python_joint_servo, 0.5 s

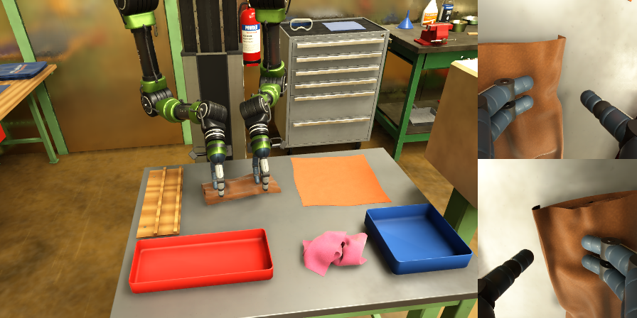R joints -44 -2 108 -34 -58 -142, 479 55 891, 30 5 -95, -94 -18 -31, 50, tips 0 -34 145, 12 33 146, -12 33 146. L joints -13 -21 125 -26 -51 -149, 451 189 889, 31 5 -95, 93 18 31, 50, tips 0 34 146, 12 -33 147, -12 -33 147. Torso joints 658. Base. Camera 1353 162 1560, -84 -4 -54, -3 100 -4
right.servo_j([-0.763, -0.031, 1.881, -0.586, -1.010, -2.477])
right.gripper.move(0.050)
right.move_thumb(0.000, -0.034, 0.145)
right.move_index(0.012, 0.033, 0.146)
right.move_middle(-0.012, 0.033, 0.146)
left.servo_j([-0.231, -0.369, 2.178, -0.454, -0.887, -2.602])
left.gripper.move(0.050)
left.move_thumb(0.000, 0.034, 0.146)
left.move_index(0.012, -0.033, 0.147)
left.move_middle(-0.012, -0.033, 0.147)
torso.move(0.658)
base.move(0.000, 0.000, 0.000)

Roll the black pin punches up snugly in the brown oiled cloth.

right.servo_j([-0.764, -0.032, 1.878, -0.590, -1.006, -2.474])
right.gripper.move(0.052)
right.move_middle(-0.012, 0.036, 0.147)
left.servo_j([-0.231, -0.369, 2.176, -0.456, -0.884, -2.601])
left.gripper.move(0.051)
left.move_index(0.012, -0.034, 0.147)
left.move_middle(-0.012, -0.036, 0.147)
